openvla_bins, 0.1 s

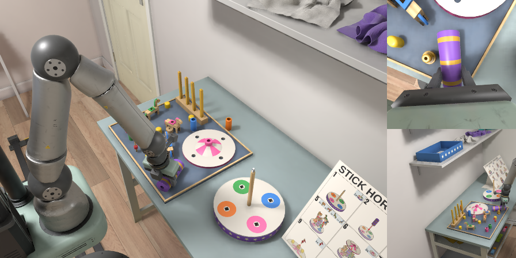R -92 177 1153, 12 60 79, 90 27 -35, 43. Camera 1708, -3 -75 -67

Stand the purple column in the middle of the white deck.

128 123 124 128 128 128 77
